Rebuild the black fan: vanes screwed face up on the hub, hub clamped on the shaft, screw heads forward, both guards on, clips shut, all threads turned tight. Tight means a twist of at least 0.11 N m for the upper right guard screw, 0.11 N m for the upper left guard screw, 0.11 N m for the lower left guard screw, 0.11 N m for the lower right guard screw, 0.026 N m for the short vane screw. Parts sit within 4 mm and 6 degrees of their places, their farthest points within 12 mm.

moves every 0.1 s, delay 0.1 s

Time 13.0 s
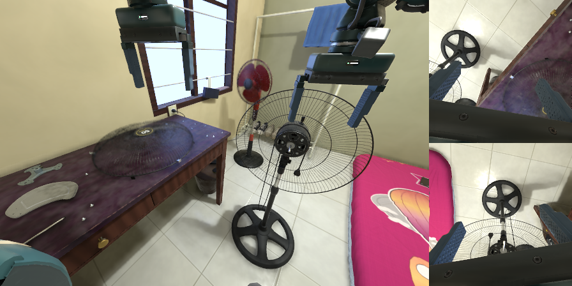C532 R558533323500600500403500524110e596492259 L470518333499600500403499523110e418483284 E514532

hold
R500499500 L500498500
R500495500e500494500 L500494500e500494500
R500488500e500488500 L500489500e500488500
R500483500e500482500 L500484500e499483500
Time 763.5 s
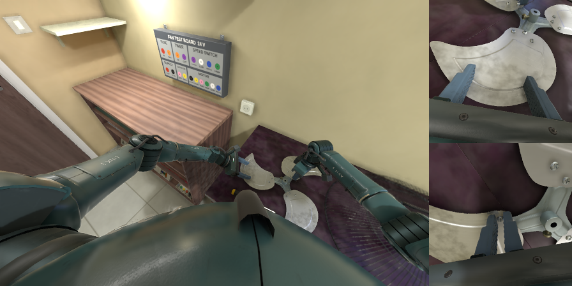C549 R598659333502600500417501445011e603588261 L542658342583555495494499400072e450581311 E511549

R501502501499462500500
R502502501500453500500
R502502501500451500500
R502502501499451500500
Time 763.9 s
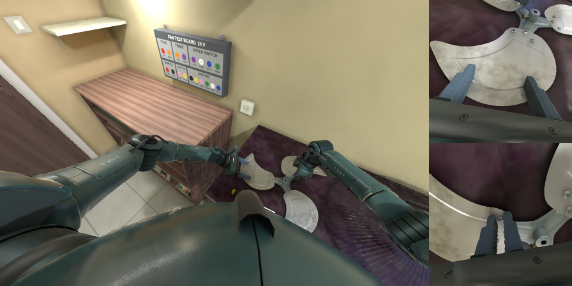C549 R598659333501600500457500410011e605586262 L542658342583555495494499400072e450581311 E511549

R501502501499453500500
R501502501500470500500
R500502501500489500500
hold
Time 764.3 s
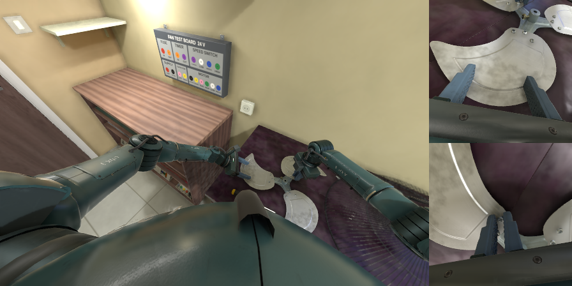C549 R598659333501600500509500400011e606584262 L542658342583555495494499400072e450581311 E511549

hold
R501503501
hold
hold
hold
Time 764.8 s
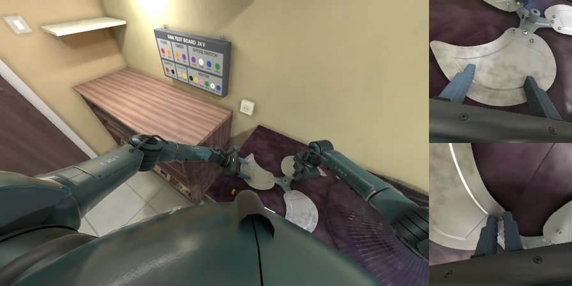C549 R598659333501600500509500400011e606584262 L542658342583555495494499400072e450580311 E511549

R501503501499500500496
hold
R501503502500500500497
hold
R501502502500511500497
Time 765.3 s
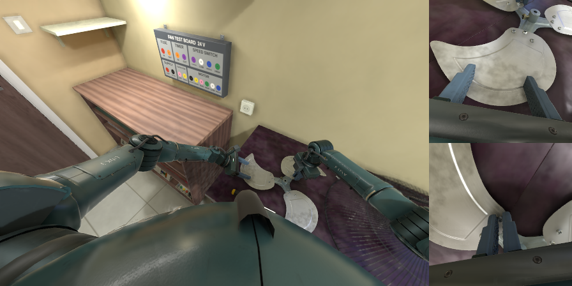C549 R598659333501600499509499400008e606584263 L542658342583555495494499400072e450581311 E511549

R501503502500532500500
R501503502500547500500
R501503501500552500500
R500503502500554500500
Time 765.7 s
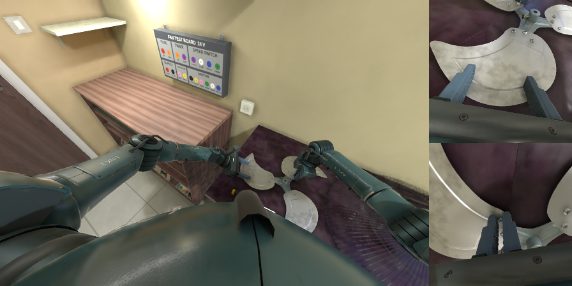C549 R599659333501600499471500404008e605585262 L542658342583555495494499400072e450581311 E511549

R499502502500554500500
R499502503501542500500
R500503502500522500500
hold
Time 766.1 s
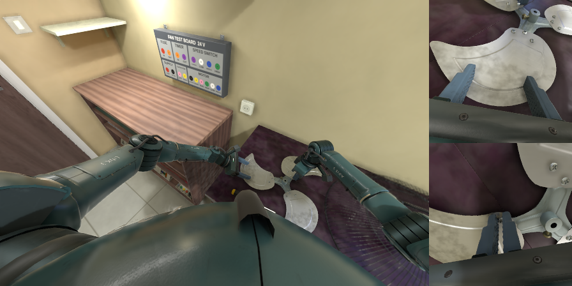C549 R599659333501600499416501446008e604587261 L542658342583555495494499400072e450581311 E511549

hold
R500502503500500500503
hold
hold
